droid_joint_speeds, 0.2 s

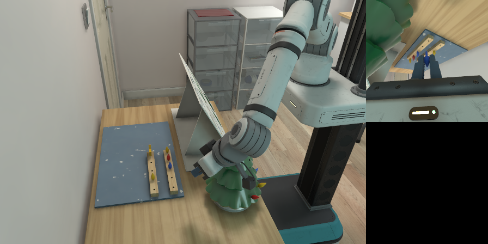R joints -48 59 71 -41 64 123, 592 393 944, 38 -47 -80, 78 62 1, 11. Torso joints 586. Base. Camera 732 964 1494, -14 -82 -56, -99 17 0

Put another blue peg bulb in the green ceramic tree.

[-0.43, 0.06, -0.09, -0.25, 0.53, 0.42, 1.00, 0.000, 0.000, 0.000, 0.00]
